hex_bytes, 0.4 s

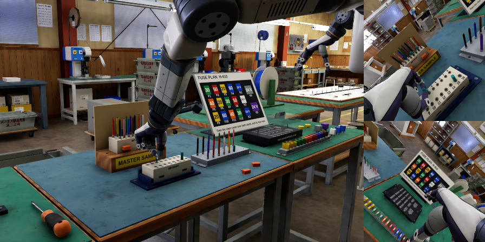R 547 51 1380, 0 100 0, -80 0 59, 96, tips 15 -12 123, 21 106 124, 4 106 125, -13 107 122, -28 104 102. L -74 307 933, -1 100 10, 48 9 -87, 0, tips 18 -36 106, 19 -54 108, 7 -45 63, -10 -43 56, -22 -42 51. Base. Camera 372, 0 20 98, 100 -2 0

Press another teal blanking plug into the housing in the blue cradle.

8008008008008008000008008008008008008008008008008008008008008008007F980B86C800800800FFF8147C47CF80E82F7C6800800800800800800800800800800800800
